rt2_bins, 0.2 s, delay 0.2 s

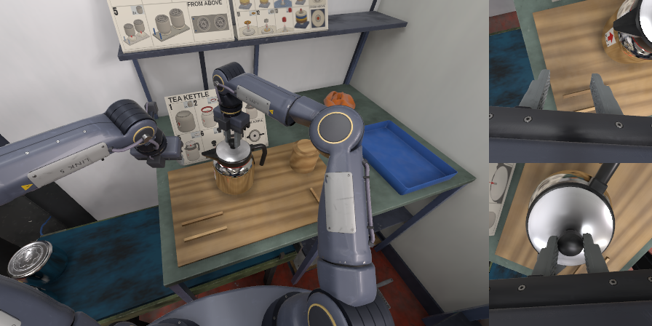R 591 -72 233, 0 0 -100, -74 -68 0, 30. L 497 122 271, 40 -7 -91, -17 -98 0, 51. Base. Head -10 48. Camera 51 -13 720, 66 -12 -74, -18 -98 0

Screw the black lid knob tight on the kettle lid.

0 128 128 129 128 128 45 205 128 128 128 128 128 128 137 128 128 128 128 128
